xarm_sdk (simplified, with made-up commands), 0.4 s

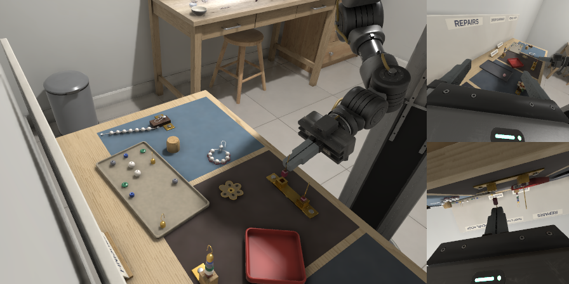R 374 -166 63, 91 -27 -31, 29 96 0, 1. L 604 259 214, 24 -94 -24, -97 -23 -7, 110. Base. Camera 842 -10 507, -61 -46 -65, -63 77 4
right.set_servo_cartesian([374.2, -166.3, 62.5, 179.6, 72.2, 162.9])
right.set_gripper_position(4)
left.set_servo_cartesian([604.3, 259.4, 213.8, -163.8, -75.7, -92.2])
left.set_gripper_position(850)
base.move(0.0, 0.0, 0.0)

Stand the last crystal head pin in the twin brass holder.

right.set_servo_cartesian([374.5, -167.9, 50.1, 179.7, 72.1, 163.0])
right.set_gripper_position(0)
left.set_servo_cartesian([604.3, 258.9, 213.9, -163.8, -75.7, -92.2])
base.move(-0.2, 0.0, 0.0)
